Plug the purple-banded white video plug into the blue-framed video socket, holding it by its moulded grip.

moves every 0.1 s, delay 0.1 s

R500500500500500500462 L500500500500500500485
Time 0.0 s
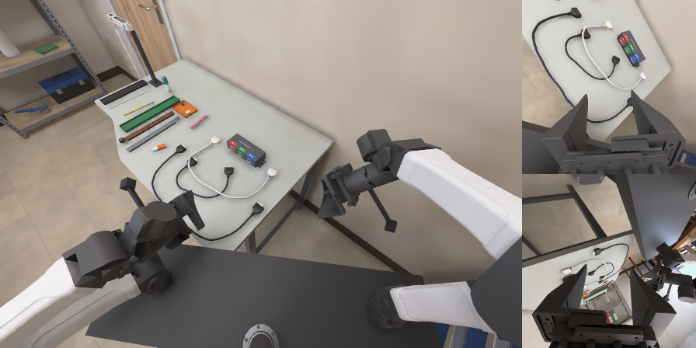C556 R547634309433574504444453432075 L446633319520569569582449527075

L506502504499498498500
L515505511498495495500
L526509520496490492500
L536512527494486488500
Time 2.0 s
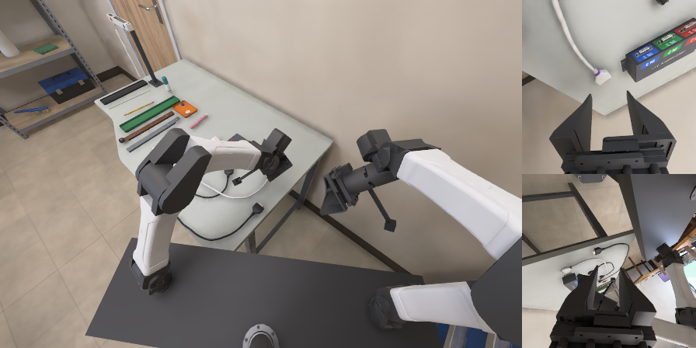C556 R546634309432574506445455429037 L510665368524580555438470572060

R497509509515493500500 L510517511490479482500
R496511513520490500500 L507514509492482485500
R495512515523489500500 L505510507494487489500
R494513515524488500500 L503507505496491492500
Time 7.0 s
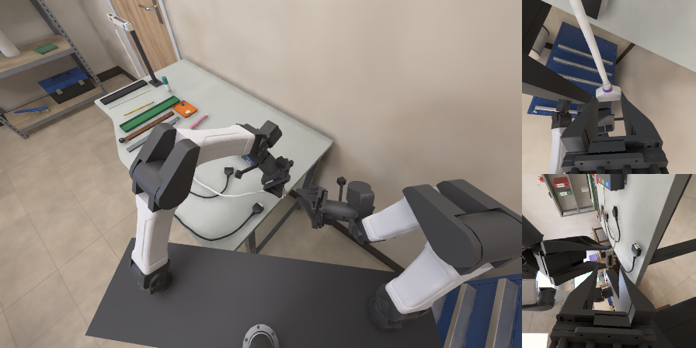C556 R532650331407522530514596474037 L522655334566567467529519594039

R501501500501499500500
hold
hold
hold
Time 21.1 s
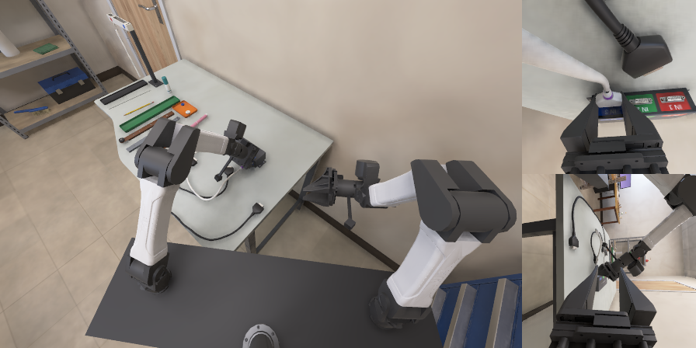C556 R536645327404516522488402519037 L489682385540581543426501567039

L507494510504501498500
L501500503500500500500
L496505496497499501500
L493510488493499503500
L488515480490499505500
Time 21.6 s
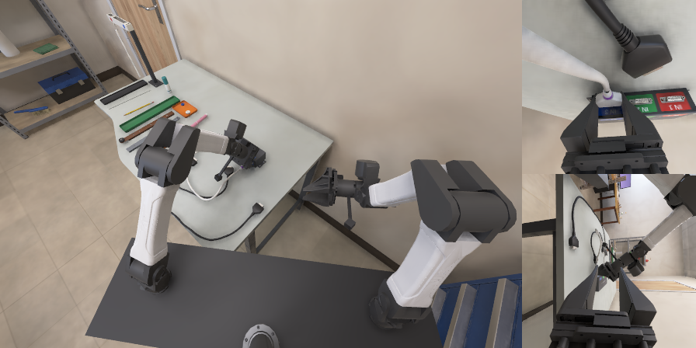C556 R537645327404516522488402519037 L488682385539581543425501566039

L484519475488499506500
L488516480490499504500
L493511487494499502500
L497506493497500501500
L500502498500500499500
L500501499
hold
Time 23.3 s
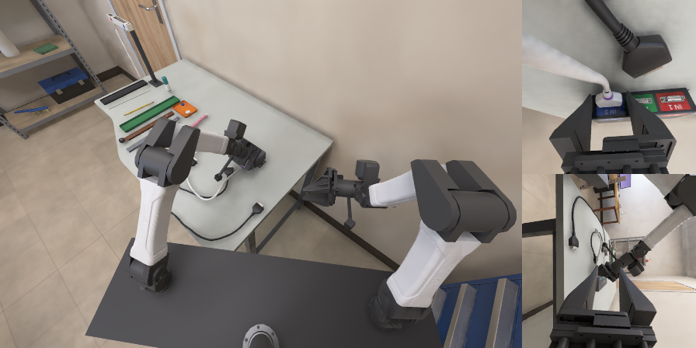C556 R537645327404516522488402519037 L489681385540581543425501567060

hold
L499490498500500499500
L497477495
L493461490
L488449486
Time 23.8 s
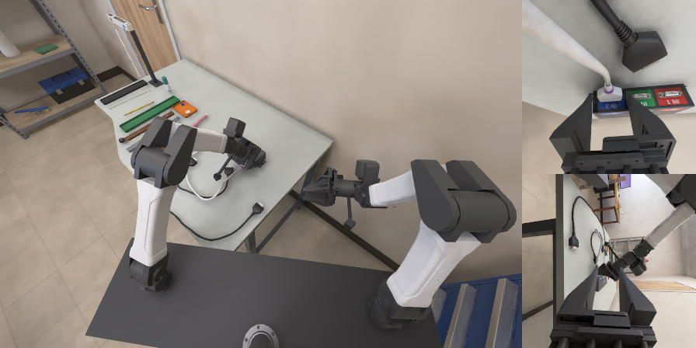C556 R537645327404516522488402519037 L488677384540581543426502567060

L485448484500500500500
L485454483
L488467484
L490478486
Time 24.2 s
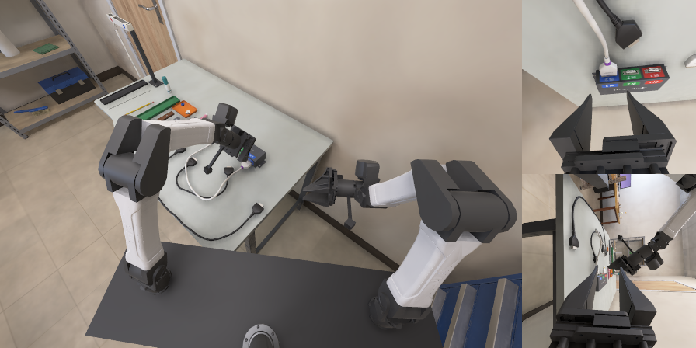C556 R537645327404516522488402519037 L483659379540580544425501567060

L493487490
hold
L498496498
L499497499
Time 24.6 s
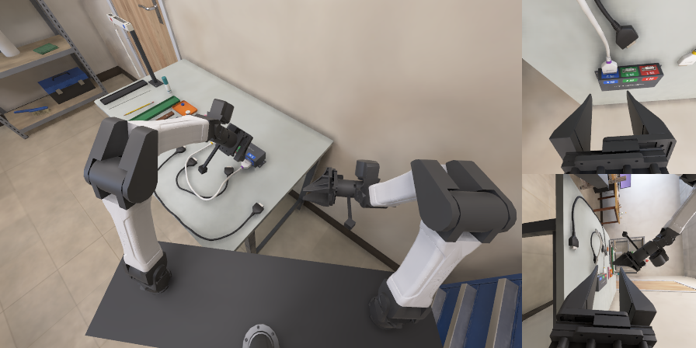C556 R537645327404516522488402519037 L481655376540581543425501567060

hold
hold
hold
hold
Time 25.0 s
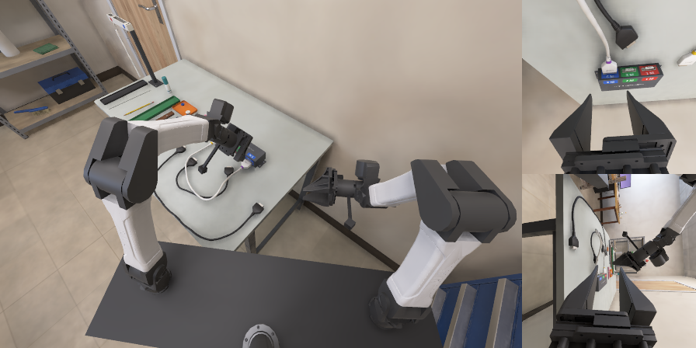C556 R537645327404516522488402519037 L481655376540581543425501566060

hold
hold
hold
hold
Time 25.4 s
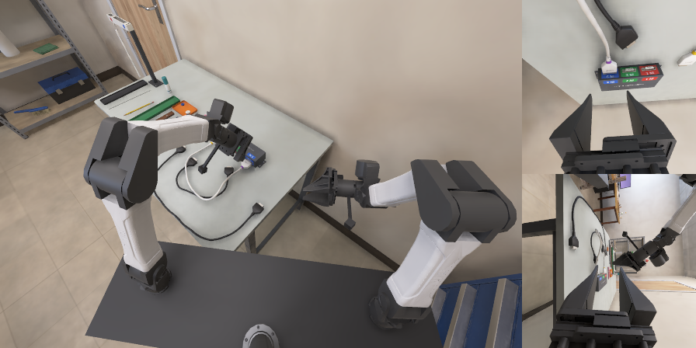C556 R537645327404516522488402519037 L481655376540581543425501566060

done
